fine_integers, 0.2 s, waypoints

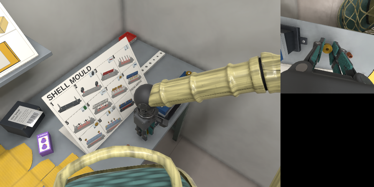R 477 55 39, 0 0 -100, -85 53 0, 25. Camera 83 -3 778, 62 13 -78, 20 -98 0
47660,5527,3894,-15180,27457,34,2456

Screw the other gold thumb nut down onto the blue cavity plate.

47766,5459,7364,-18900,25042,41,1682
